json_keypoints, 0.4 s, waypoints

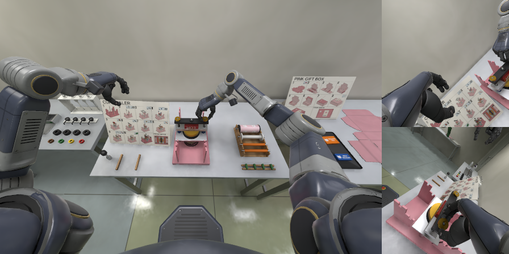R 571 -78 994, -5 -1 -100, -9 100 -1, 21, tips 15 29 124, 24 65 125, 7 65 124, -10 40 63, -21 40 57. L 503 270 1193, 25 -7 -97, -93 25 -26, 42, tips 16 -18 124, 24 -75 125, 6 -76 125, -10 -40 66, -21 -39 60. Base. Head 0 52. Camera 110 1 1510, 61 0 -79, 0 -100 0
{"right": {"points": [576.9, -76.9, 1113.9, 572.9, -98.8, 994.2, 569.2, -57.9, 993.9], "thumb": [14.8, 29.1, 123.6], "index": [24.1, 65.1, 124.8], "middle": [6.7, 65.2, 124.1], "ring": [-9.7, 40.3, 63.3], "little": [-20.9, 39.9, 57.1]}, "left": {"points": [473.3, 278.2, 1308.9, 474.1, 277.5, 1185.0, 532.3, 262.1, 1201.1], "thumb": [15.6, -18.1, 124.3], "index": [23.8, -75.4, 125.1], "middle": [6.1, -75.5, 124.8], "ring": [-9.9, -39.9, 66.1], "little": [-21.5, -39.3, 59.6]}, "base": [0.0, 0.0, 0.000], "head": [0.000, 0.908]}

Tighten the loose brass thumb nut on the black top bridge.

{"right": {"points": [575.5, -82.2, 1114.4, 563.0, -89.4, 994.6, 578.5, -68.3, 994.6], "thumb": [17.8, 54.2, 114.6], "index": [21.4, 51.4, 120.8], "middle": [5.6, 53.7, 120.1], "ring": [-9.6, 40.3, 58.5], "little": [-21.1, 40.4, 53.9]}, "left": {"points": [473.1, 278.0, 1309.1, 473.9, 277.4, 1185.1, 532.2, 262.0, 1201.3], "thumb": [15.4, -17.7, 124.3], "index": [23.7, -75.4, 125.1], "middle": [6.1, -75.1, 124.7], "ring": [-9.9, -40.0, 65.7], "little": [-21.4, -39.1, 59.7]}, "base": [0.2, -0.1, 0.000], "head": [-0.003, 0.906]}
